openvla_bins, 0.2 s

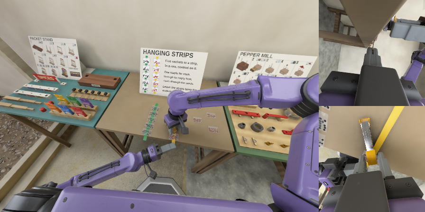R 76 124 553, 3 69 72, 90 -33 28, 32. L 68 204 539, 94 -27 22, 0 -65 -76, 2. Base. Camera 1306, 0 -64 -76

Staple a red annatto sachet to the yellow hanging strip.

127 118 119 128 128 128 86 128 128 128 128 128 128 0 128 128 128
